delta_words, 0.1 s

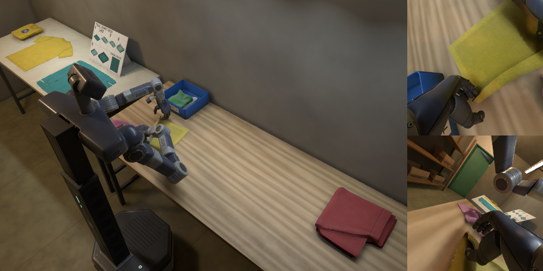R -482 1472 1513, -38 90 22, -78 -44 44, 47, tips 15 16 124, 21 78 125, 4 78 125, -13 79 122, -28 80 109. L -374 1462 1715, -47 84 27, -73 -54 42, 39, tips 15 -20 124, 21 -74 126, 4 -74 125, -13 -75 121, -28 -76 109. Base. Camera 2305, -4 69 72, 100 6 0

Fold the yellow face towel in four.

R left 2 away 1 tipnear 1 tipright 1 open 1t500500500i500500500m500500500r500500500l500500500 L tipaway 0 open 1t500500500i500500500m500501500r500500500l500499500 B500500500
